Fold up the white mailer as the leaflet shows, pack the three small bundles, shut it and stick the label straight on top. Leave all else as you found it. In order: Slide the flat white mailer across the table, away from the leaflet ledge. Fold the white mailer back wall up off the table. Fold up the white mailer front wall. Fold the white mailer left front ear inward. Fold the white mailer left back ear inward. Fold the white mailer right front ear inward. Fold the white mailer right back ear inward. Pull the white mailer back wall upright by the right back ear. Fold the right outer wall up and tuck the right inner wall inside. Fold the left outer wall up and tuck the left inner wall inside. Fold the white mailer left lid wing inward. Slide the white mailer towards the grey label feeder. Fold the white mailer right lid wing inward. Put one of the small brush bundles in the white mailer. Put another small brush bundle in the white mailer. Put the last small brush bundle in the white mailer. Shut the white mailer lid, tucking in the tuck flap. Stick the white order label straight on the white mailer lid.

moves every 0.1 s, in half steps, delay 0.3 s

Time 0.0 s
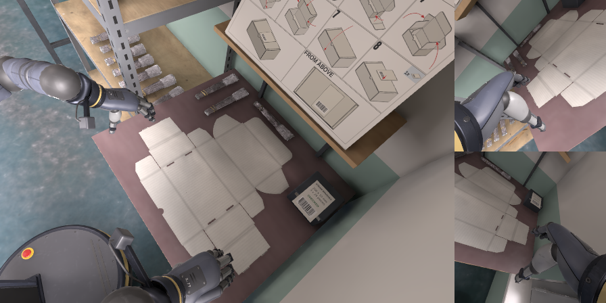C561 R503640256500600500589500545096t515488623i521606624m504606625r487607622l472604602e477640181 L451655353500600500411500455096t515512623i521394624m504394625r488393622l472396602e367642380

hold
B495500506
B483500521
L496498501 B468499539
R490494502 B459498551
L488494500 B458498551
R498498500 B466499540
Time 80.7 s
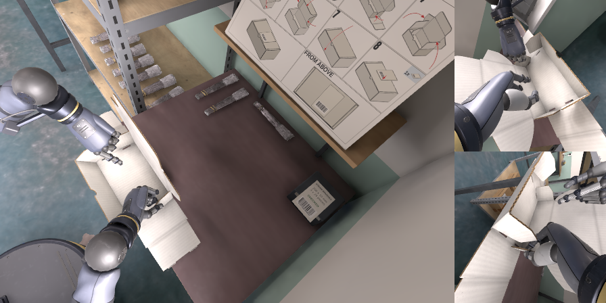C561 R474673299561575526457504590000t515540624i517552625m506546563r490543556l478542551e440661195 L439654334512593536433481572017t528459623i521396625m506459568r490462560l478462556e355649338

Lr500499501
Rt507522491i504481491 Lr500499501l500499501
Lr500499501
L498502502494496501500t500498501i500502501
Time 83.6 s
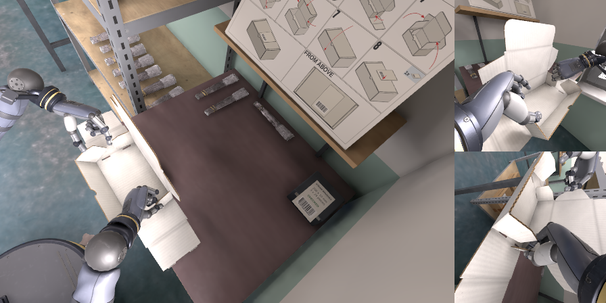C561 R474673299561575526457504590000t515540624i517552625m506546563r490543556l478542551e440661195 L429658336536566434407524474040t515491624i515416625m506457574r490460566l478461559e334673321

L490514504469480499500t500496500i500505500m501500500r500499500l501500500e471518472
L490514504467478499500t500496500i500504500m500500501e462514478
L490512504472480500500t499503501i499496501m500500501r500500501l500500501e469512481
L494508503480486501500
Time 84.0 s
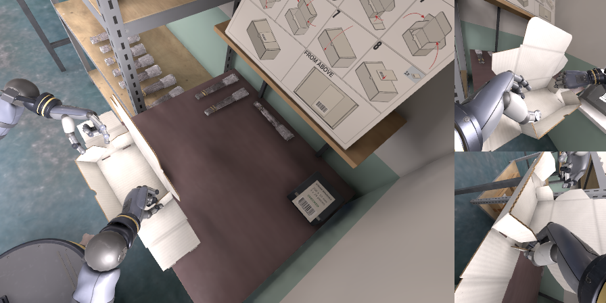C561 R474673299561575526457504590000t515540624i517552625m506546563r490543556l478542551e440661195 L427659336545551427411517457031t515485624i516422625m506457574r490460566l479461559e328676318

L498506500488492500500
Lt500501500
hold
hold
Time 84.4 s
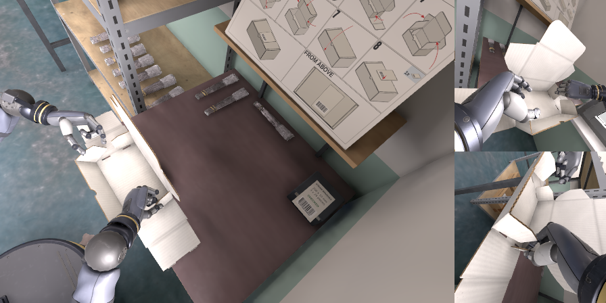C561 R474673299561575526457504590000t515540624i517552625m506546563r490543556l478542551e440661195 L426660337556536425419506442029t515483625i515423626m506457574r490459566l479461560e322678313

hold
hold
L506516501493502495500e492500501
L512530500486502490500e488500500
L515528506491500491500e498500500
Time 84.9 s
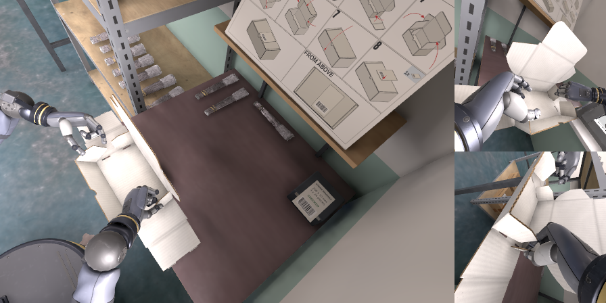C561 R474673299561575526457504590000t515540624i517552625m506546563r490543556l478542551e440661195 L425661337557534425419505441030t515484625i515422626m506457574r490459566l479461560e322679312

L518514511e511498504
L523508515500500498500
R504506501 L525506516
R505504503 L523508515502500500500t496499499
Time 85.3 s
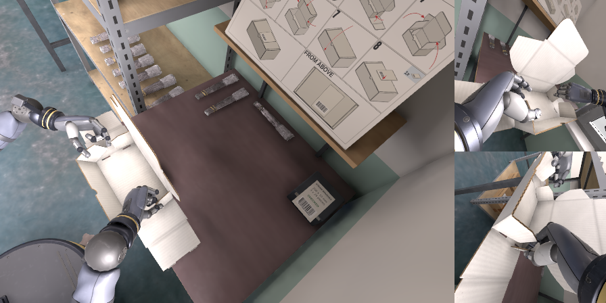C561 R474673299561575526457504590000t515540624i517552625m506546563r490543556l478542551e440661195 L428665337558526423419506441030t517485625i515422626m506457574r490459566l479461560e321679312

R507502503 L523508515t495499499
L518510513498500502500
R506504501 L514514510495498505500t494501500
R504504501 L507514505495496507500
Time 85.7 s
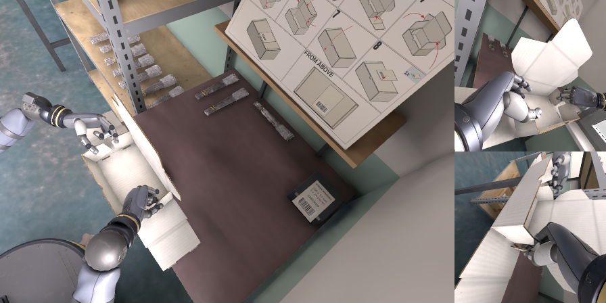C561 R474673300561575526457504590000t515540624i517553625m506546563r490543556l478542551e440661195 L433666341558526423419507442029t518483624i515422626m506457574r490459566l479461560e326677315

L502510502495496509500t494502500
L500508500t493502500
Lt493503500
hold
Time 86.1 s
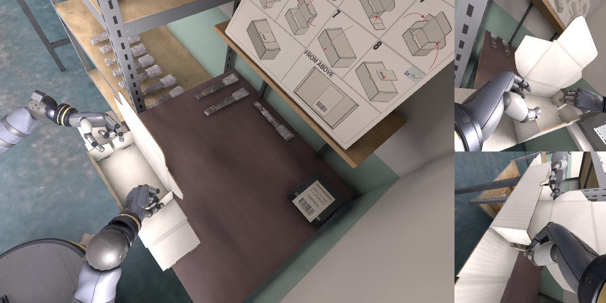C561 R474672300561575526457504590000t515540624i517553625m506546563r490543556l478542551e440661195 L435667343558526423420501440028t517482624i515422626m506457574r490459566l479461560e328676317

Lt493503499i499500499
hold
R503506504 L502512498t493503499
R501506506t505517493i503486494 L503516495
Rt502506498i501495498
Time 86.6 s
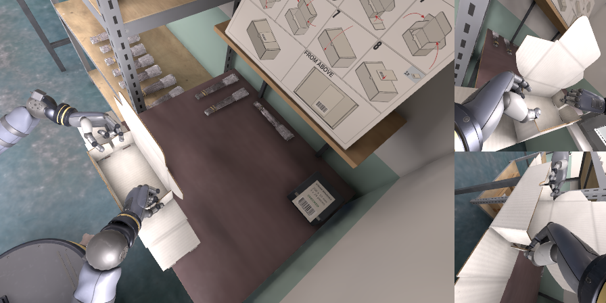C561 R474673300561575526457504590000t515540624i517553625m506546563r490543556l478542551e440661195 L435667343559526423420500439028t516483624i515423625m506457574r490459566l479461560e328676317

R504506501t500499500i500501500 Lt492504499i500499500
R504504499t499498500i498502500 Lt492504500
R504500499t500499500i499500500 Lt491505500i499498501
R504480499t501499500i500501500
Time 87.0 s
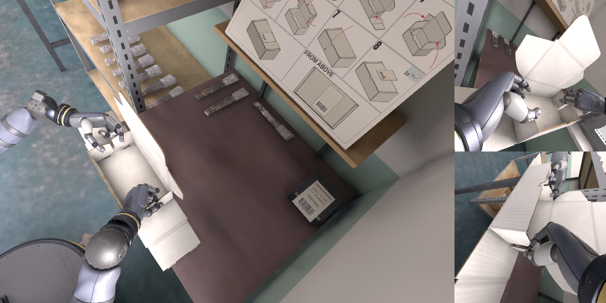C561 R474672300561575526457504590000t516539624i517553625m506546563r490543556l478542551e440661196 L435667343559526423420501439028t517483624i515423625m506457574r490459566l479461560e328676316

R504460497t501497500i500504500
R504450497t500487499i499515499m500498504r500498504l500498503 Lt491504499
R501452494503500504500t500496500i499506500m500499503r500499504l500499503 Lt490504499
R495466479514500510500t500491500i499509500m500499507r500497504l501498506 Li499500499
